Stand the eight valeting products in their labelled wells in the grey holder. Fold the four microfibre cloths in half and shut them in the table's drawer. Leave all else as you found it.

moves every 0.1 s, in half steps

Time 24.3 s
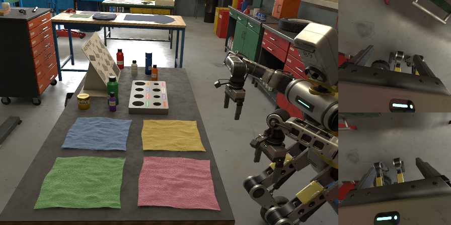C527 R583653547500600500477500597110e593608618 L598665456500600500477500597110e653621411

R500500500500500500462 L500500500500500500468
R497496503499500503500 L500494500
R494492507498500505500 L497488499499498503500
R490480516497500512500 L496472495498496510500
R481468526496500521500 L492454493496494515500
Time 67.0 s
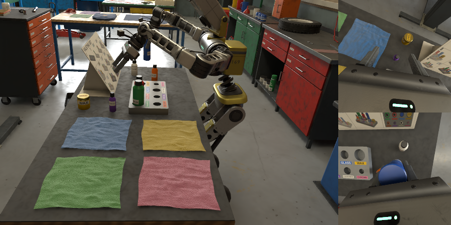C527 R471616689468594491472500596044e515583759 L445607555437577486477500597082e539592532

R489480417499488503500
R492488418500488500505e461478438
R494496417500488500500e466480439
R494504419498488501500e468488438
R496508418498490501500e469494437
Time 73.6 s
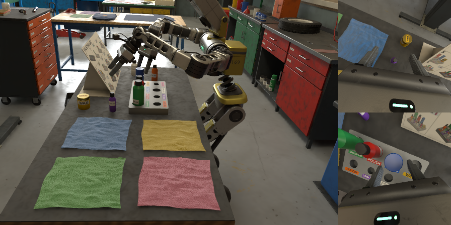C527 R471629616473594479439500580066e495583699 L438613558437576485477500597085e534593535

R507460536500506500500 L468524512501498502500
R504468553501510497500 L468522512
R499478571501514497500 L468526512
R493486582501516497500 L469524509498498501500
R492488589501518497500 L470524511
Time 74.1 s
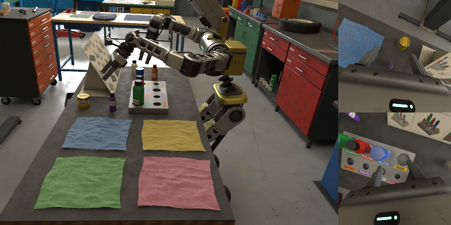C527 R471621632472594482448500585066e496579713 L430620561437576484475500597085e528594539

R493488591501518497500 L469524514
R491490592501518497500e516492574 L470524511501498502500
R491490592503518497500 L470524511
R493490591503518497500 L470526511
R493488591501518497500 L468526512498498501500
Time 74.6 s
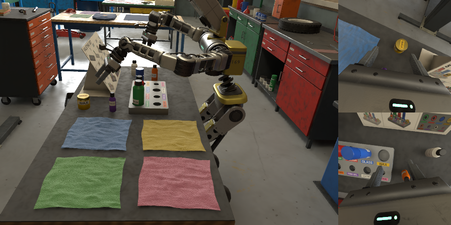C527 R469618657472595488463500593066e501579733 L421626564437575483474500597085e521596544

R493488591501518497500 L468524512
R493488591501518497500 L468522512
R492490589501518497500 L470524511501498502500
R492490589503518497500 L470526511
R493488591503518497500 L470524511
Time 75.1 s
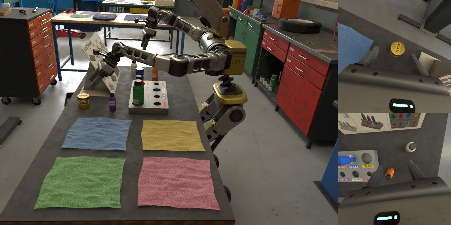C527 R467615682472596494479501598066e509581750 L413633567436575482472500596085e515599551

R492488589501518497500e540500550 L474522510498498501500
R492490585501518497500e538502545 L477518508
R495490577501516497500 L481512506
R497494556501512497500 L488510503501500502500
R498496534502506499500 L493506503
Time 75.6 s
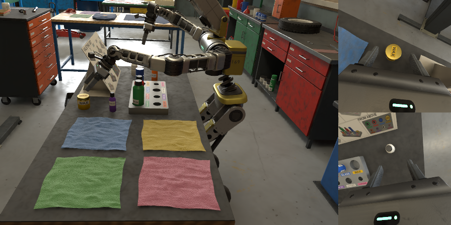C527 R466613703474597498494501600066e518582761 L407638570436574481472500596085e511601557

R498498514
R500498504
hold
hold
hold
Re500500500 Le500484500
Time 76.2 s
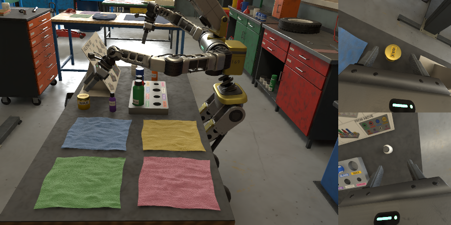C527 R466612705474597499495500600066e519582762 L407638570436574481472500596085e510601557

Le500472500
L500498500e501468502
Le500468504
Le501468506
Le501468506
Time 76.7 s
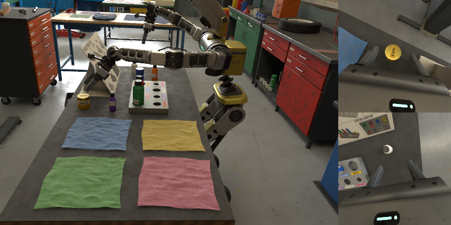C527 R466613705474597499495500600066e519583762 L407638570436574481472500596085e511593558

R500500500
hold
hold
hold
L499504498
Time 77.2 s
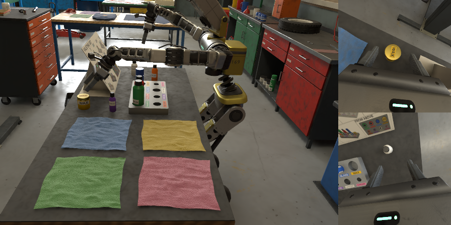C527 R466612705474597499495500600066e519582762 L407638570436574481472500596085e511591559

L497508499
L495516498
L493522499
L492528497
L490530498
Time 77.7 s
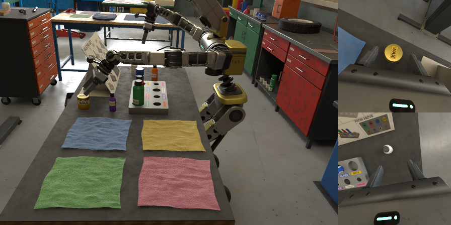C527 R466612705474597499495500600066e519582762 L405643569436574481471500596085e510594560

L489530496e492510512
L489530496
L489530496
L490532498
L492530497
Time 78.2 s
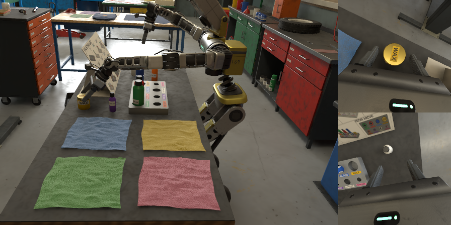C527 R466612705474597499495500600066e519582762 L402652568436574481472500596085e507598563

L492524497
L495518498
L496510500
hold
L500502500
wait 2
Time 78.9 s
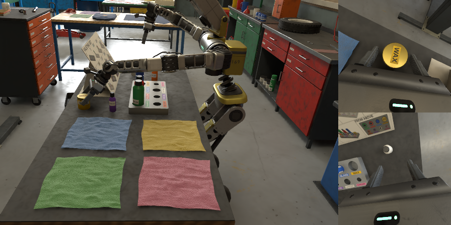C527 R466612705474597499495500600066e519582762 L401655568436574481472500596085e506601565

L500500500500500500496
hold
L500500500500500500496
hold
L500500500500500500496
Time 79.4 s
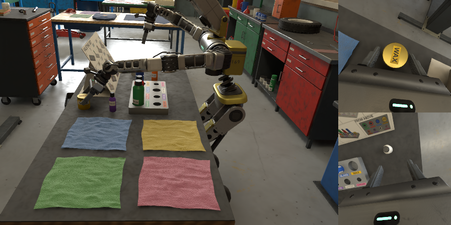C527 R466612705474597499495500600066e519582762 L401655568436574481472500596077e506601565

hold
L500500500500500500496
hold
L500500500500500500496
hold
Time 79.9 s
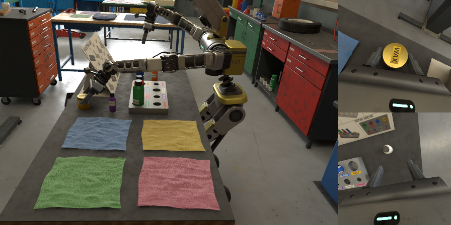C527 R466612705474597499495500600066e519582762 L401655568436574481472500596065e506601565

L500500500500500500496
hold
L500500500500500500496
hold
L500500500500500500496
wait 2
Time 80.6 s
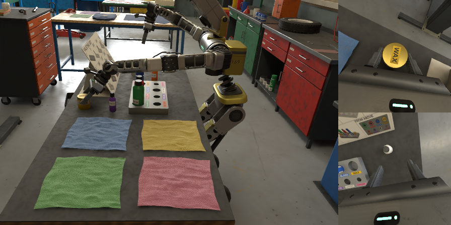C527 R466612705474597499495500600066e519582762 L401655568436574481472500596059e506601565

L502494499
L503486501
L504472500
L507460501
L510452502
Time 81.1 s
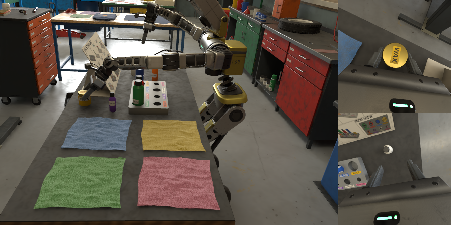C527 R466612705474597499495500600066e519582762 L402649568436574481472500596059e507598563

L511450504
L513450505
L516450506e510464489
L525450511
L535448515
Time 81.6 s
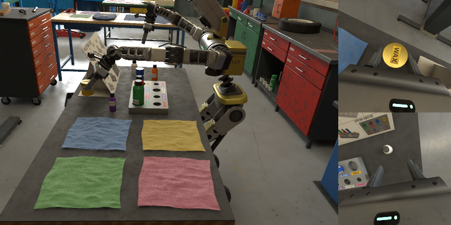C527 R466613705474597499495500600066e519583762 L407637570436574481472500596059e511590559

L544446520
L551446521
L555446524
L552446523
L552448523
